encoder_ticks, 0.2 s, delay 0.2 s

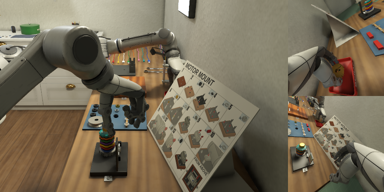R joints 75 64 -37 104 93 -81 11, 662 -213 224, 2 2 -100, 68 73 3, 50, tips 13 17 133, 25 84 135, 7 84 135, -11 44 71. L joints 74 57 -46 49 106 -81 -53, 778 426 67, 1 -2 -100, -50 86 -2, 48, tips 13 -18 134, 26 -82 136, 7 -83 135, -11 -47 60. Torso joints 541. Base. Camera 774 -746 536, -11 91 -40, 99 13 2
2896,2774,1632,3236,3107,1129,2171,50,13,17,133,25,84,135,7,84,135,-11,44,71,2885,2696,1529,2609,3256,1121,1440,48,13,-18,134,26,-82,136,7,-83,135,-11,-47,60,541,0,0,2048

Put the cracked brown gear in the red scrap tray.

2896,2773,1632,3236,3107,1129,2171,50,13,17,133,26,83,135,7,84,135,-11,44,70,2881,2691,1530,2603,3255,1121,1429,33,11,-30,132,25,-76,134,8,-77,134,-11,-47,60,541,0,0,2048
